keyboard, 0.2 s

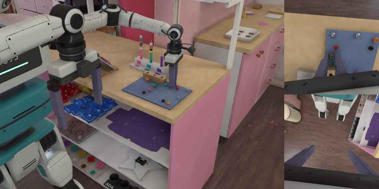R -174 430 613, 0 100 0, 55 0 84, 128. L 142 642 1142, 0 100 0, -43 0 -90, 24. Base. Camera 665, -1 52 85, 100 1 0

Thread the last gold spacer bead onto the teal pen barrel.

L> x13
